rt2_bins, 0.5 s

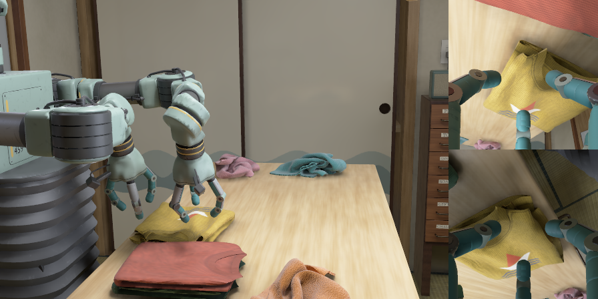R 348 33 915, 6 32 -94, -46 85 26, 57, tips 0 -36 146, 31 18 147, -31 19 147. L 500 20 914, -1 34 -94, -62 -74 -26, 57, tips 0 37 147, 31 -18 147, -31 -18 147. Base. Camera 796 -1118 1290, -20 96 -20, 98 19 -3

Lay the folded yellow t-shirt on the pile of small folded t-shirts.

0 129 135 106 100 123 138 153 128 128 128 128 128 128 128 128 128 127 134 106 99 135 111 153 128 128 128 128 128 128 128 128 128 128 128 128
